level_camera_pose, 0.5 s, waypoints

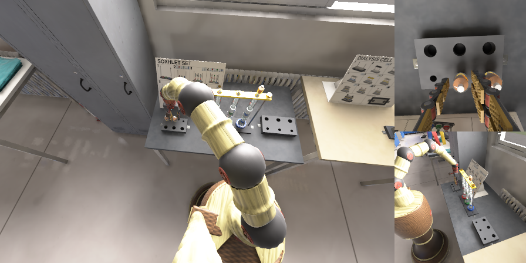R -157 945 538, 0 100 0, -99 0 10, 42. Base. Camera 1736, 0 91 41, 100 0 0
R461736384500600500401500510042 B500500500

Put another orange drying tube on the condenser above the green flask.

R461736385500600500401500510025
